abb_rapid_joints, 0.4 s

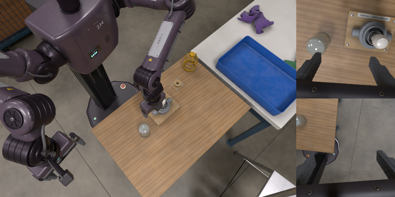R joints 3 146 7 105 -81 56 111, 383 -394 470, 0 0 -100, 0 -100 0, 110. L joints 108 5 -110 94 -70 16 -10, 433 -37 195, 0 0 -100, 16 99 0, 86. Torso joints 780. Base. Camera 637 -293 1095, -26 29 -92, 80 60 -4
T_ROB_R: MoveAbsJ [3.3,145.7,7.1,104.6,-81.1,56.1,111.4], vmax, fine, tool0;
T_ROB_R: g_MoveTo 110.0;
T_ROB_L: MoveAbsJ [107.8,4.8,-110.3,94.5,-69.9,16.2,-10.1], vmax, fine, tool0;
T_ROB_L: g_MoveTo 86.4;
Set_torso [780.0];
Set_base [0.0,0.0,0.0];

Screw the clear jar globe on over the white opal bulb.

T_ROB_L: MoveAbsJ [103.3,-4.0,-109.6,84.6,-70.7,14.8,38.7], vmax, fine, tool0;
